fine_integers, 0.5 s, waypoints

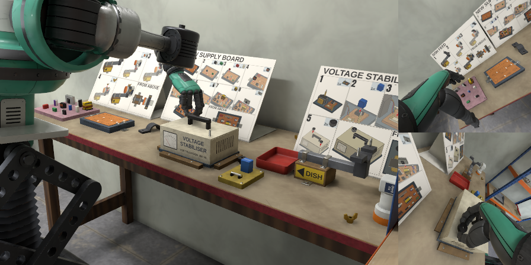R 554 -85 829, 1 0 -100, -11 -99 -1, 22, tips 15 28 124, 24 66 125, 6 65 126, -10 40 66, -22 39 60. L 389 452 981, 0 0 -100, -100 0 0, 96, tips 15 12 123, 21 -106 124, 4 -106 125, -13 -107 122, -28 -104 102. Base. Camera -419 -915 1192, 73 60 -32, 64 -77 1
55402,-8458,82940,-31317,1761,-146,2197,1501,2837,12428,2418,6614,12493,624,6455,12598,-984,4038,6575,-2159,3931,5959,38894,45210,98129,22199,-22211,6,9600,1504,1198,12309,2111,-10565,12424,395,-10619,12530,-1256,-10691,12154,-2814,-10438,10221,0,0,0

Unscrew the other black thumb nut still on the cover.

55529,-8503,82983,-29332,-11273,-216,1940,1501,2823,12429,2420,5889,12553,625,6487,12475,-987,4047,6568,-2112,3928,5926,38895,45212,98129,22201,-22214,4,9600,1504,1198,12309,2111,-10565,12424,395,-10619,12530,-1256,-10691,12154,-2815,-10438,10221,2,0,0
